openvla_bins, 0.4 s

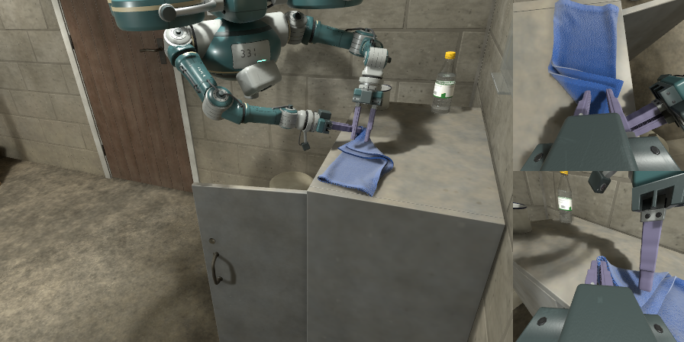R 320 -134 1196, 98 14 15, 8 41 -91, 4. L 312 -103 1120, -14 97 20, -90 -21 39, 29. Camera 1435, -7 -87 -49

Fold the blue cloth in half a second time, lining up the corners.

128 128 128 128 128 128 0 126 130 127 103 159 154 92
